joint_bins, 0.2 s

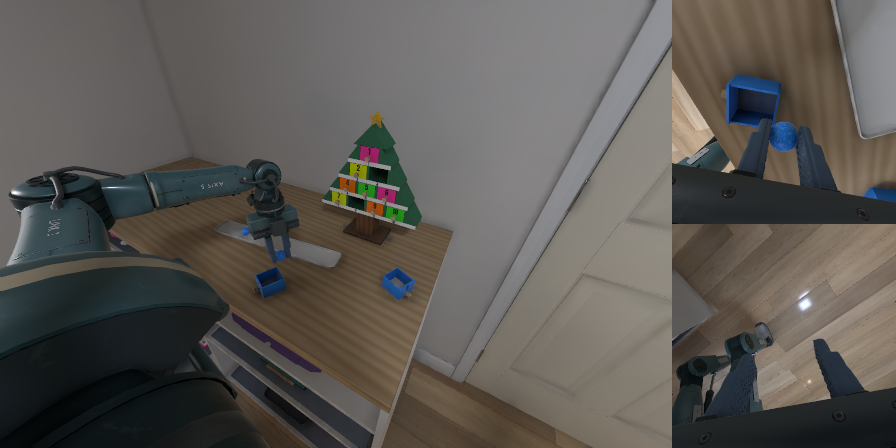R joints 18 125 -42 134 104 -55 36, 248 -420 118, -1 0 -100, -26 -97 0, 60. L joints 79 87 -86 98 -83 85 -99, 371 471 88, -5 -14 -99, 94 -33 0, 26. Torso joints 408. Base. Head 40 34. Camera 97 57 504, 63 53 -56, 64 -77 0

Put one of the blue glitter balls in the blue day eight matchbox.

128 128 128 128 128 128 128 139 125 144 128 142 127 123 132 56 128 128 128 128 128 128
